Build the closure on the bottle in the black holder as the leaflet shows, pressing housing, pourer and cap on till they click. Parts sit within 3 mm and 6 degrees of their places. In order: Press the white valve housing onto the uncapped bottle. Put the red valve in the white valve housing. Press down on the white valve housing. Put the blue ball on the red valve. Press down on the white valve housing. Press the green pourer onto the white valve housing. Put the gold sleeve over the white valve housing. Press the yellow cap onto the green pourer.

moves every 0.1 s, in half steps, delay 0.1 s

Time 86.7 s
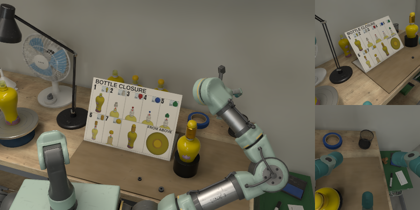C536 R572655475543559568573523435075t500454646i539523646m461523646e589658393 L367665444578508562560468427142t500582647i571459647m429459647e318730404

done
